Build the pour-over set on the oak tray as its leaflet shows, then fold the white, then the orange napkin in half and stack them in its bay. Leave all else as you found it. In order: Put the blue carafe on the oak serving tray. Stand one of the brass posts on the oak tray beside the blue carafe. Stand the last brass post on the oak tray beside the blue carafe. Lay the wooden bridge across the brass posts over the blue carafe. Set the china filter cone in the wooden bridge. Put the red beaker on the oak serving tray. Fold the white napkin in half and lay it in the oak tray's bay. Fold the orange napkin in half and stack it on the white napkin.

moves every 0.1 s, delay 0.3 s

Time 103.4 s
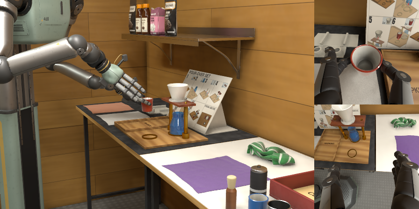C511 R470570657560571536551500414126t500425645i523574647m500574647r477574647e359540611 L484608797583550526530501405057t500536645i523416643m500462647r477422645e356551807

L502499448500518500500
L502499447500518500500e514504504
L502499448499517500500e517504504
L502499448499517500500e518505503
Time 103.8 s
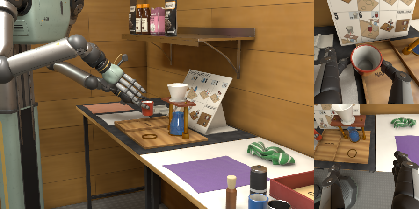C511 R471570657560571536551500414126t500425645i523574647m500574647r477574647e359540611 L484608776586550507507500400057t500536645i523416643m500462647r477422645e357551807

L502499448500517500500e520506500
L502499449500518500500
L502499447499518500500
L502500449499517500500
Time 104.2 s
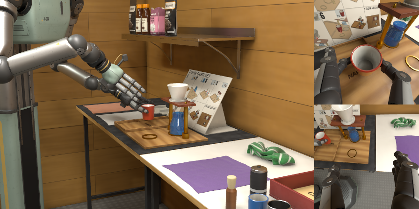C511 R471570657560571536551500414126t500425645i523574647m500574647r477574647e359540611 L485608752585550484481500402057t500536645i523416643m500462647r477422645e364553808

L502499447500518500500
L503499449500519500500
L505500451499520500500
L505500460499518500500e537504496
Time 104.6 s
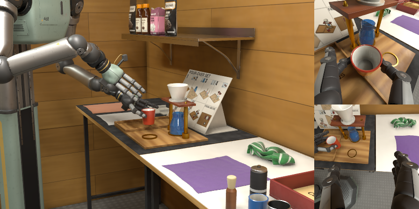C511 R470570657560571536551500414126t500425645i523574647m500574647r477574647e359540611 L486608729578550463457500410057t500536645i523416643m500462647r477422645e374556806

L504500471500513500500e530502497
L502500484500508500500e519501497
L500499494
hold
